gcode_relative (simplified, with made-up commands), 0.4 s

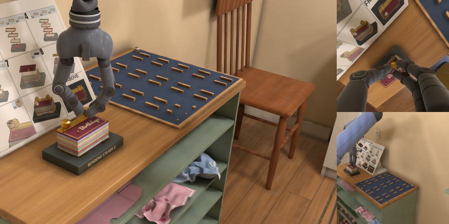R 695 121 897, 0 1 -100, -85 -52 0, 6, tips 0 -15 175, 15 17 178, -15 9 176. Camera 264 880 1346, 27 -84 -46, -94 -34 7

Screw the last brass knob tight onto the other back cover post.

G91 G1 X5.7 Y-1.5 Z-0.2 A-0.2 B0.3 C-44.1 S0.0
